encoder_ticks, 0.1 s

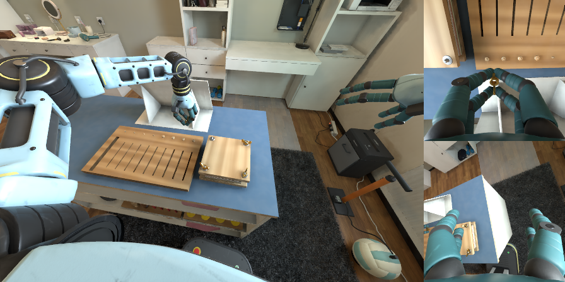R joints 101 68 -76 101 -85 77 -46, 554 -283 1092, 51 27 -82, -7 -93 -35, 112, tips 19 -66 131, 19 66 131, -19 66 131, -19 -66 131. L joints 111 45 -115 86 -75 81 131, 536 259 926, 1 1 -100, -9 100 1, 0, tips 19 6 130, 19 -7 131, -19 -6 131, -19 7 130. Torso joints 629. Base. Head 17 50. Camera 128 22 1330, 62 19 -76, 29 -96 0
3194,2825,1182,3198,1078,2927,1527,112,19,-66,131,19,66,131,-19,66,131,-19,-66,131,3309,2561,737,3023,1190,2974,3541,0,19,6,130,19,-7,131,-19,-6,131,-19,7,130,629,0,0,2048,2240,2613

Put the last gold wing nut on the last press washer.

3193,2826,1182,3199,1079,2926,1526,112,19,-65,131,19,66,131,-19,65,131,-19,-65,131,3270,2433,755,2970,1210,2940,3621,0,19,-22,110,19,33,94,-19,34,95,-19,-33,95,629,0,0,2048,2240,2613
